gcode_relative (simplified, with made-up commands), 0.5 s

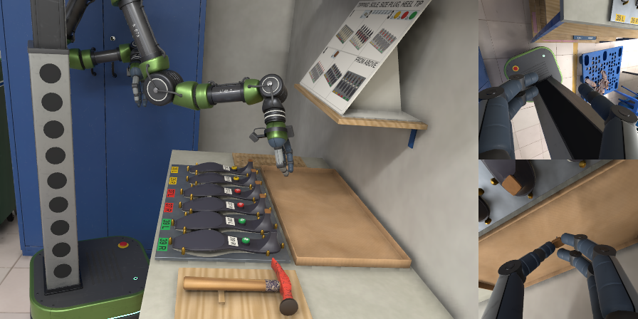R 486 -621 899, 34 -8 -94, 63 76 16, 5, tips 0 -13 145, 12 13 147, -12 5 145. L 197 26 961, -3 -42 -91, -43 -81 39, 58, tips 0 39 146, 12 -37 147, -12 -37 147. Base. Camera -158 -1576 1321, 43 84 -33, 90 -42 9

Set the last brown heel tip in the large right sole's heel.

T1 G91 G1 X-66.2 Y-97.2 Z3.3 A0.4 B0.0 C0.6 S0.0
T2 G91 G1 X0.1 Y-0.3 Z0.0 A0.0 B0.0 C0.0 S58.3
